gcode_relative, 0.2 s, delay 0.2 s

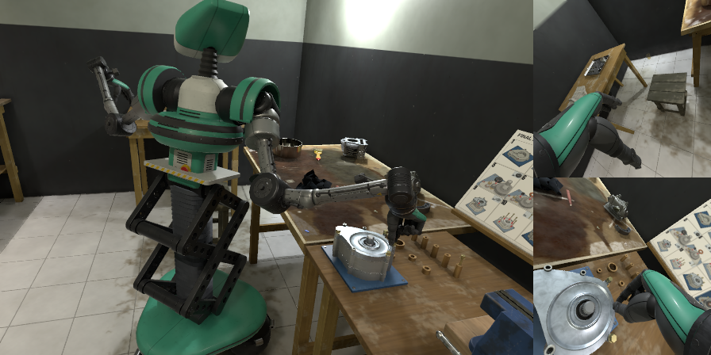R -12 -690 104, 0 0 -100, 97 -24 0, 0, tips 19 41 124, 16 54 126, 7 44 74, -9 41 65, -21 40 59. L 241 678 225, 0 0 -100, -100 0 0, 96, tips 15 12 123, 21 -106 124, 4 -106 125, -13 -107 122, -28 -104 102. Base. Camera -838 -746 581, 81 44 -39, 50 -86 6

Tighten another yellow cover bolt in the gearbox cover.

T1 G91 G1 X0.0 Y0.0 Z0.0 A0.0 B0.0 C0.0 S0.7
T1 M100 (thumb) -7.5 2.0 0.2
T1 M100 (index) 5.9 -1.9 -0.1
